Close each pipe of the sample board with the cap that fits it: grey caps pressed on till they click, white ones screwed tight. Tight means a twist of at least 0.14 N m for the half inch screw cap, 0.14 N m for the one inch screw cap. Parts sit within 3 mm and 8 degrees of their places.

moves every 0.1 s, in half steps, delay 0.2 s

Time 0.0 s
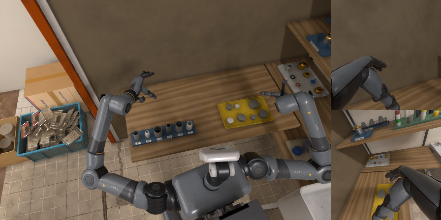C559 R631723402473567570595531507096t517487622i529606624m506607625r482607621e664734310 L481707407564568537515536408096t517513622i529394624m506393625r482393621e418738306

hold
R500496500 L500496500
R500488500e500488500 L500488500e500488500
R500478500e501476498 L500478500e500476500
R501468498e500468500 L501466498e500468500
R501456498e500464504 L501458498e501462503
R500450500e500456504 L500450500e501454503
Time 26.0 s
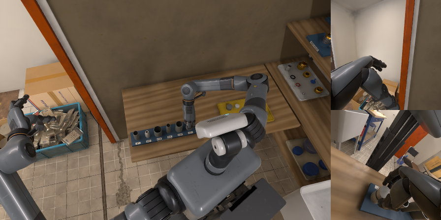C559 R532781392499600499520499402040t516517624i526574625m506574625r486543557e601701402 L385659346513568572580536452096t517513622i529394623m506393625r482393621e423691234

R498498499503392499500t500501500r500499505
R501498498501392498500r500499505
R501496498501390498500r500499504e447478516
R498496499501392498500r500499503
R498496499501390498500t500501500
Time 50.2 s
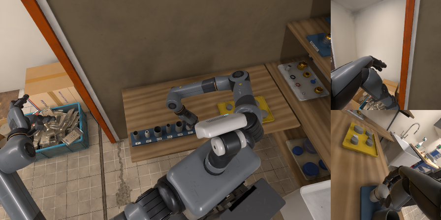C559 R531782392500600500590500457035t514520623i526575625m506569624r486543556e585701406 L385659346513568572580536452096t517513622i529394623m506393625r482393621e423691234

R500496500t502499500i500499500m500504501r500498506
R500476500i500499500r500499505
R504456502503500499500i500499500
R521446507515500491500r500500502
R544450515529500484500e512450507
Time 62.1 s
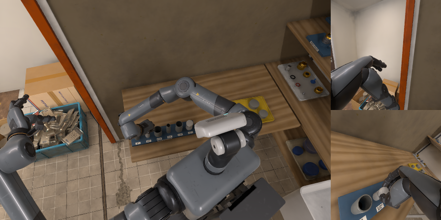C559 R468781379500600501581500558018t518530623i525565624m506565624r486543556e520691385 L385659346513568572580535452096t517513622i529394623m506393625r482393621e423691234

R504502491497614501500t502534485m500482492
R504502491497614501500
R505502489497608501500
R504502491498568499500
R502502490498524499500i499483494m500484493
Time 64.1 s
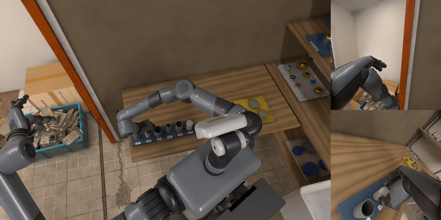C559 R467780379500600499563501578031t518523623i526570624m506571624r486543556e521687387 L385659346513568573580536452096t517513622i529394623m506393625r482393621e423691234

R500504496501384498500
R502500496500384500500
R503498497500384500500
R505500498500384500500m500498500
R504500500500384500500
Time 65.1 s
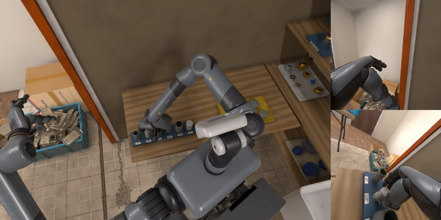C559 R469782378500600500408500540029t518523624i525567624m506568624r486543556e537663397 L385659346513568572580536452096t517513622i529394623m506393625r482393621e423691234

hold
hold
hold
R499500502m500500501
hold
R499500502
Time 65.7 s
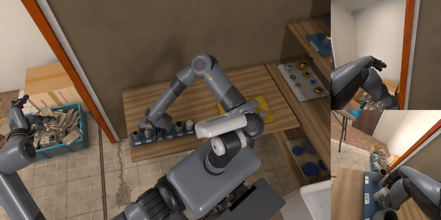C559 R468782378500600499408500540029t518523624i525567624m506569624r486543556e537663397 L385659346513568572580536452096t517513622i529394623m506393625r482393621e423691234

Ri500502500r500499504
Rt499500500r500499505
Ri500502500m500501500r500499505
R499500502502502501500t499505500i500496500m500496500r500498507
R498500504500504500500
R499500502500512500500t500505500m500496500
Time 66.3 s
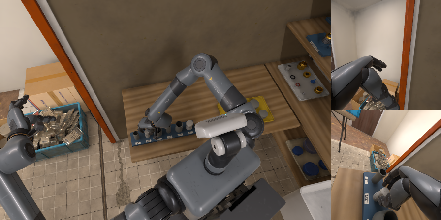C559 R468782379500600500409500541026t517525624i525567624m506567624r487541565e537663398 L385659346513568572580536452096t517513622i529394623m506393625r482393621e423691234

R499498502500524500500t500499500i500496500m500496500
R497500501500550500500t500501499i500501500m500501500e485518495
R496500500500586500500t502517495i500494498m500494497r500500499
R496500498500608500500t504534488i499487495m500487494r500500497e453544477
R496500500500616500500t506543480i498481492m500481491
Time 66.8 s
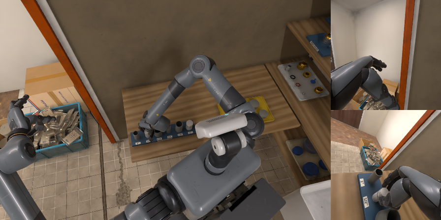C559 R468782379500600499431500572022t516525623i525564624m506564624r487540566e534667396 L385659346513568572580536452096t517513622i529394623m506393625r482393621e423691234

R495500502500618500500t507540481r500500497
R495498502500620500500t508540481i498481493m500481491r500500497
R497498503500618500500r500500497
R497500501500616500500r500500497
R497500501500618500500t510537483i499483493r500500497
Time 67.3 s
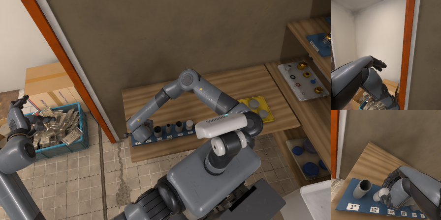C559 R468782380500600500533500594018t513529623i525562624m506565624r487540561e523683389 L385659346513568572580536452096t517513622i529394623m506393625r482393621e423691234

R499500502499620502500t510535485i499484494m500482492
R499500502499618502500t509533486r500501498
R499502502499616502500t508532487i499484494m500483492
R499502502499616502500t507531487r500501499
R499502502499618502500t507531488i499484494m500484493r500501499
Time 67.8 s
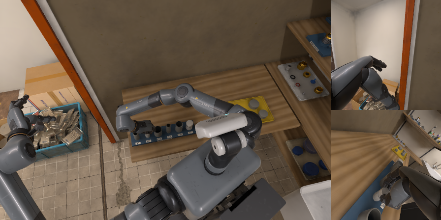C559 R468782380500600500599500514019t516529623i525563624m506565624r487541557e520698383 L385659346513568572580536452096t517513622i529394623m506393625r482393621e423691234

R499502502499592502500t506530488r500501499
R498502504499546502500t505531488r500501499
hold
R499502502500502500500
hold
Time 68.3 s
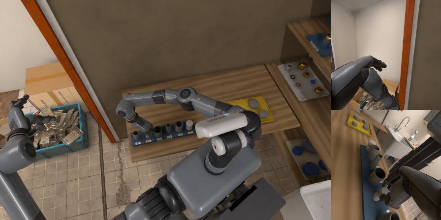C559 R468782380501600500588499452019t517529623i525564624m506564624r486543556e523704384 L385659346513568572580536452096t517513622i529394623m506393625r482393621e423691234

hold
R499500502499498502500t503516495i499491497m500491497 L501500503
R500500500501494503500t500499500i500499500m500499500
R500494500502482501500i500501500m500501500
R499490502500466500500t500499500i500501500m500502500
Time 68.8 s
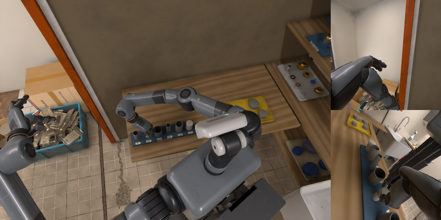C559 R468781380500600500589500454021t517528623i525564624m506565624r486543556e523703384 L385659346513568573580536452096t517513622i529394623m506393625r482393621e423691234

R497492501500434500500t500499500i500502500
R496496498500402500500t500498500i500502500m500502500
R497500497500384500500t500497500i500503500m500503499
R497502497502382501500m500503499
R498500499502384501500
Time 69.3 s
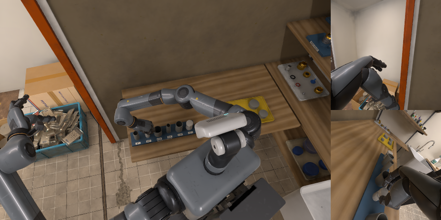C559 R468780380500600499597500523027t517525623i525568625m506569624r486543556e520696384 L385659346513568573580536452096t517513622i529394623m506393625r482393621e423691234

R498500499503384499500t500499500m500499500r500499504
R501502498501386498500m500499501r500499505
R501506498500384500500r500499505
R501504498500384500500r500499505
R501500498500384500500i500501500r500499505
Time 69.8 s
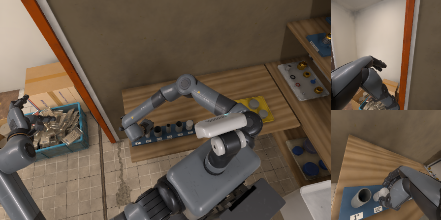C559 R467781380500600500524500597030t517523623i526569624m506570625r487542561e523681390 L385659346514568573580536452096t517513622i529394623m506393625r482393621e423691234

R503500499500384500500r500499504
R503500499500384500500
R503500499500386500500
R504498500500392500500
R504498502499434502500
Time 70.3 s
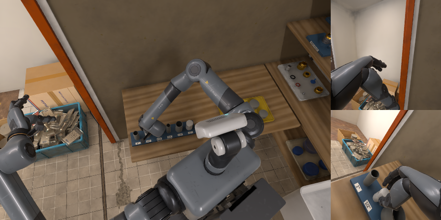C559 R468782379501600500424500565030t517523623i526570625m506570625r487540566e534666397 L385659346513568573580536452096t517513622i529394623m506393625r482393621e423691234

R499498502499478502500
L498500499
R497500501
hold
hold
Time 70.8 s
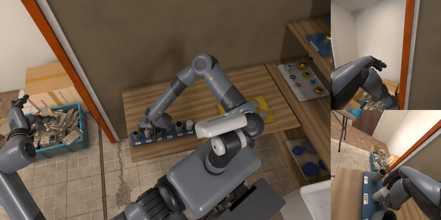C559 R468782379500600500408500540030t517523623i526570625m506570625r487540566e538663398 L385659346513568573580536452096t517513622i529394623m506393625r482393621e423691234

R502500501500504500500t500505500i500496500m500495500
R502500501500508500500
R500500500500516500500i500495500m500495500
R498500499500530500500t500498500i500495500m500495500e489508495
R496500498500566500500i500495500m500499500
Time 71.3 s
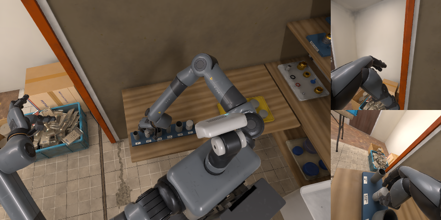C559 R468782379500600500411500546024t516526624i525566625m506565625r487540566e537664398 L385659346513568572580536452096t517513622i529394623m506393625r482393621e423691234

R496500500500598500500t501509498i500498499m500496498
R498500499498614499500t503527492i499492497m500490495r500500498
R500500500500618500500t505540483i499485494m500482491r500500497
R500500500500618500500t506541481i499483493m500479490r500500497
R499500502500618500500t505540481i499482493m500478489r500500497
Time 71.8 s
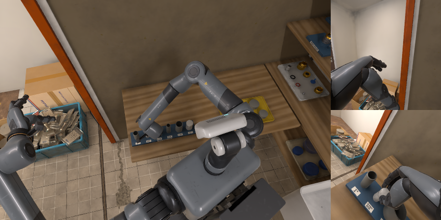C559 R468782379500600499477501597018t517528623i525562624m506565625r487540564e528675394 L385659346513568572580536452096t517513622i529394623m506393625r482393621e423691234

R500500500500616500500m500477489r500500497
R502500501498616499500t505538482i499484494m500478489r500500497
R501500498498616499500t505535485i499485495m500479490r500500497
R501500498500614500500t505533486i499487495m500480491
R502502496499614502500t504530488i499487495m500482492r500501498
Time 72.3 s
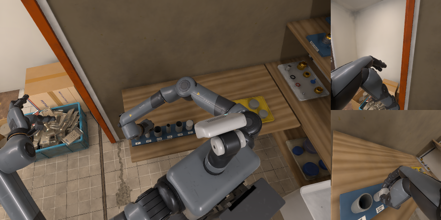C559 R467782380500600500576500565018t516529623i525562624m506565625r487540560e521692386 L385659346513568572580535452096t517513622i529394623m506393625r482393621e423691234

R503502497499616502500t504528489i499488496
R502502496497614501500t503527490i499488496r500501499
R502502496497606501500t502526490i499489496m500483492r500501499
R501502498499568502500t502525491r500501499
Rm500483493r500501499
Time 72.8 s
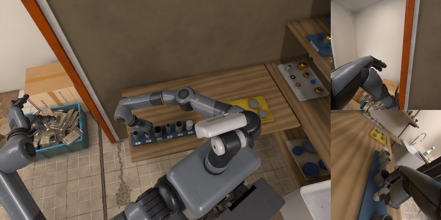C559 R468782380501600500594499465018t517529623i525562624m506565625r487542557e522703383 L385659346513568572580536452096t517513622i529394623m506393625r482393621e423691234

Rt502528489i499488496m500483492
Rt502529489m500482492
Rt501523492i499491497m500486494
R497502497500496500500t500508498i500497499m500495498
R497500497500492500500t500499500i500501500m500501500
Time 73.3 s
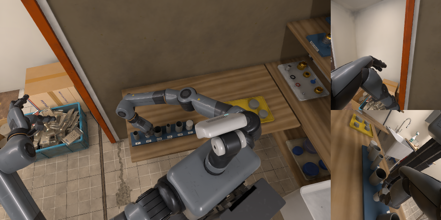C559 R469782380501600500589499455018t517529623i525562624m506565625r486543557e523704384 L385659346513568572580536452096t517513622i529394623m506393625r482393621e423691234

R497494497501482503500t500499500i500501500m500501500
R497490497501466503500t500499500i500501500m500502500
R496490498499432502500t500498500i500501500m500502500
R496494498500400500500t500497500i500503500m500504500
R496498498502384501500m500503500
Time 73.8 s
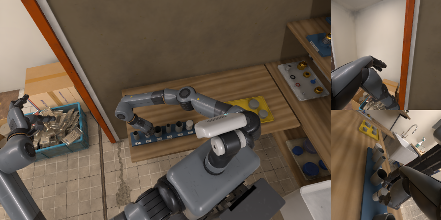C559 R468780380500600499598500482025t518526623i525566624m506568625r486543557e522701384 L385659346513568572580535452096t517513622i529394623m506393625r482393621e423691234

R498502499502382501500i500502499
R499502502502382501500i500500499
R499500502502384501500 L503500503
R500504500502384501500i500499500r500500501
R501508498501386498500i500500501r500499505
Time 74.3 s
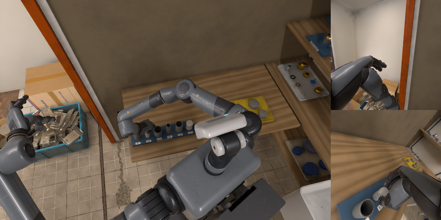C559 R467781380499600500562501579030t517523623i526569624m506570625r486543556e522688387 L385659346513568573580535452096t517513622i529394623m506393625r482393621e423691234

R503506499501386498500i500501501r500499505
R502500501500384500500t499500500r500499505
R502498501500384500500r500499505
R503498499500386500500r500499504
R501498498499386502500r500499503e547450523 L501498498
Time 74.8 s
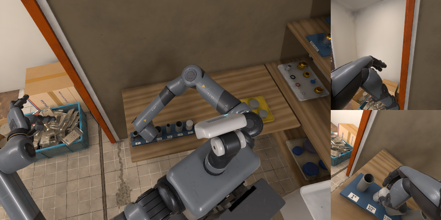C559 R468782379501600500459500591030t517523623i526569625m506571625r487541563e530673395 L385659346514567573580536452096t517513622i529394623m506393625r482393621e423691234

R500498500499392502500i500501500
R502498501499434502500r500500501
R501498503499476502500
R498500504500498500500
hold
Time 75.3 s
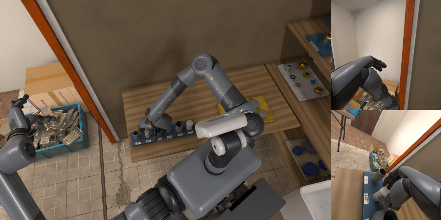C559 R469782379500600500408500539031t517523623i526570625m506571625r487540567e538664399 L385659346513568572580536452096t517513622i529394623m506393625r482393621e423691234

L500500500
Rt500503500i500497500m500496499
R501500498500504500500t500505500i500495500m500494499
R501500498500508500500m500495500
R498500499500516500500t500499500i500495500m500496500
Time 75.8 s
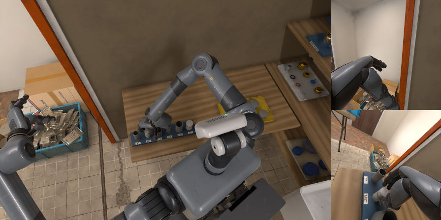C559 R469782379500600500409500542024t516526624i525567625m506566624r487540567e538664398 L385659346513568572580536452096t517513622i529394623m506393625r482393621e423691234

R498500499500532500500i500495500m500501500
R498500499500566500500t502516496i500494498m500493497r500500499e477524492
R498500499499600502500t504532489i499487495m500486494r500500497
R498500499500614500500t506542481i498481492m500480491
R497500501500618500500t506539481r500500497
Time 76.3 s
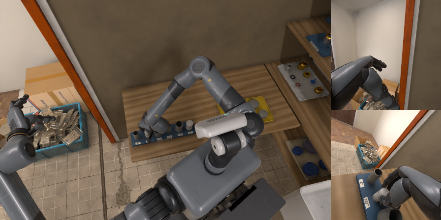C559 R468782379499600499447500585019t516528623i525563624m506565624r487540565e533670397 L385659346513568572580536452096t517513622i529394623m506393625r482393621e423691234

R497500501500618500500t507539481i498480492m500479490r500500497
R497498501500618500500t507539482r500500497
R499500502498618499500t507537483m500479490r500500497
R500500500498618499500t507535484i499482493m500481491r500500497
R500500500500616500500t506533486i499483494m500482492
